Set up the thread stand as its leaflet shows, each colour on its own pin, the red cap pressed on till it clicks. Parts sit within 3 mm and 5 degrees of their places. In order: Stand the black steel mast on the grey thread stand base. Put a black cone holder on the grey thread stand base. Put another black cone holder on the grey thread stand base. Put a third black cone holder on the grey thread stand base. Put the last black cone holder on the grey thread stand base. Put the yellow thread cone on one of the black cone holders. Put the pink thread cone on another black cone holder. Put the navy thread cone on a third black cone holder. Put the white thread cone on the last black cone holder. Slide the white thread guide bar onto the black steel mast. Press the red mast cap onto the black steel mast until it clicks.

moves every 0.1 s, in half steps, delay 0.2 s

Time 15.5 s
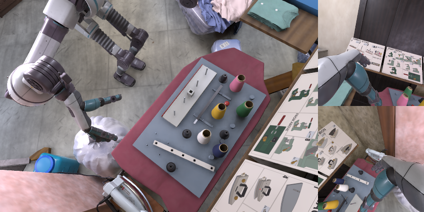C570 R449669300576563514483540410119t521486652i530630654m506630655e331701344 L589664430502560420406530519119t521513652i530370654m506370654e529744518

hold
B500497494
B499491480
B498482461
B496475445
B496471437
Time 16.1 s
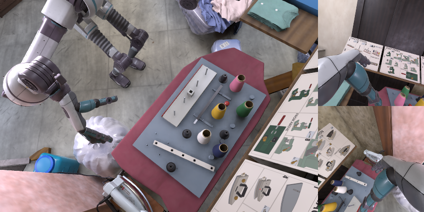C570 R438669296576564510478540411119t521486652i530630654m506630655e321701344 L585664418498559420407529524119t521513652i530370654m506370654e528744508

B496471438
B497476447
B497483463
hold
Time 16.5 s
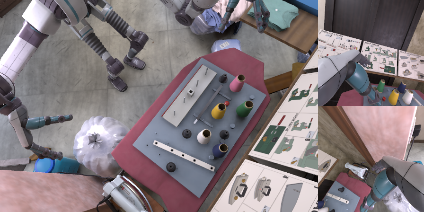C570 R395669281578563497464541416119t521486652i530630654m506630655e290701350 L560664377485560422413529539119t521513652i530370654m506370654e521744477

hold
hold
hold
hold
